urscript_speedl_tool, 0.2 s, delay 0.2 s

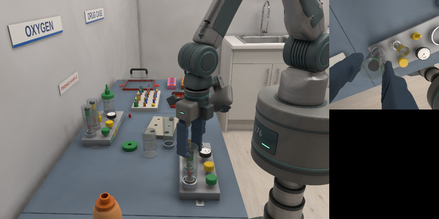R 79 395 651, 0 100 0, 69 0 73, 42. Base. Camera 549, -1 40 92, 100 2 0

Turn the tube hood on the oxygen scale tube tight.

speedl(in_tool([-0.045, -0.009, 0.001, -0.01, 0.02, 2.15]), a=5)
rq_move(147)
set_base([0.000, 0.000, 0.00])
